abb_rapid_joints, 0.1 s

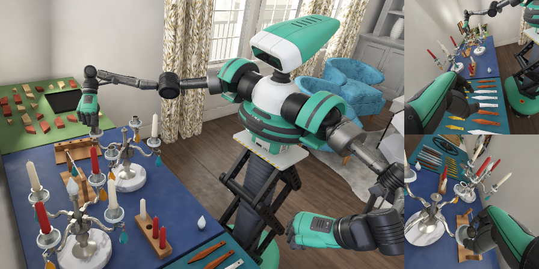R joints 71 39 -16 34 67 -98 -73, 576 -444 263, -4 3 -100, 55 84 0, 20, tips 15 22 125, 15 72 126, 6 42 72, -10 41 64, -21 39 59. L joints 56 77 -36 78 123 -102 -54, 399 422 347, -23 -17 -96, -40 91 -6, 14, tips 16 -26 124, 15 -67 125, 6 -43 74, -10 -40 66, -21 -39 59. Torso joints 340. Base. Camera 897 590 891, -56 -64 -52, -78 62 9
T_ROB_R: MoveAbsJ [71.1,39.1,-16.3,34.1,67.1,-97.5,-73.1], vmax, fine, tool0;
T_ROB_R: g_MoveTo 20.0;
T_ROB_R: Set_thumb [14.6,22.1,124.6];
T_ROB_R: Set_index [14.7,72.0,125.5];
T_ROB_R: Set_middle [6.4,42.2,72.4];
T_ROB_R: Set_ring [-9.6,41.4,63.8];
T_ROB_R: Set_little [-21.1,38.7,58.9];
T_ROB_L: MoveAbsJ [56.5,77.0,-35.7,78.1,122.7,-102.0,-54.2], vmax, fine, tool0;
T_ROB_L: g_MoveTo 13.5;
T_ROB_L: Set_thumb [15.5,-26.5,124.3];
T_ROB_L: Set_index [15.0,-67.0,125.2];
T_ROB_L: Set_middle [6.2,-43.0,73.9];
T_ROB_L: Set_ring [-10.0,-39.9,65.9];
T_ROB_L: Set_little [-21.1,-39.3,59.3];
Set_torso [339.9];
Set_base [0.0,0.0,0.0];

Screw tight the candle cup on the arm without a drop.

T_ROB_R: MoveAbsJ [71.9,38.8,-16.7,32.9,66.7,-97.7,-74.2], vmax, fine, tool0;
T_ROB_R: g_MoveTo 19.9;
T_ROB_R: Set_thumb [14.8,22.2,124.6];
T_ROB_R: Set_index [14.6,71.7,125.5];
T_ROB_R: Set_middle [6.4,43.0,74.0];
T_ROB_R: Set_ring [-9.6,40.4,65.8];
T_ROB_R: Set_little [-21.4,38.9,59.7];
T_ROB_L: MoveAbsJ [56.5,77.0,-35.7,78.0,122.7,-102.0,-54.2], vmax, fine, tool0;
T_ROB_L: g_MoveTo 13.3;
T_ROB_L: Set_thumb [15.2,-26.2,124.3];
T_ROB_L: Set_index [14.8,-66.6,125.1];
T_ROB_L: Set_middle [6.5,-43.3,73.7];
T_ROB_L: Set_ring [-10.2,-40.1,65.5];
T_ROB_L: Set_little [-21.5,-39.3,58.6];
Set_base [0.1,0.1,0.0];
